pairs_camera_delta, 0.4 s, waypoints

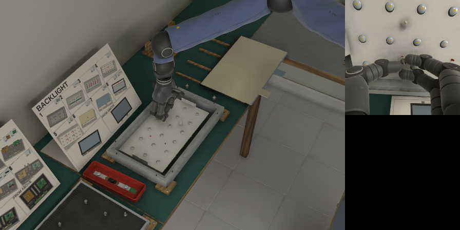R -31 -7 1722, 0 67 74, -54 62 -57, 0, tips 0 -13 159, 15 14 162, -15 4 157. Base. Camera 1304, 0 -68 -74

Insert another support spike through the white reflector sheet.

position x=+0 y=+2 z=+2 rotation rx=+0.0 ry=-0.3 rz=+0.0 thumb thumb_x=+0 thumb_y=+6 thumb_z=-4 index index_x=+0 index_y=-11 index_z=-6 middle middle_x=+0 middle_y=+1 middle_z=+0 | base forward=+0 left=+0 turn_left=+0.0
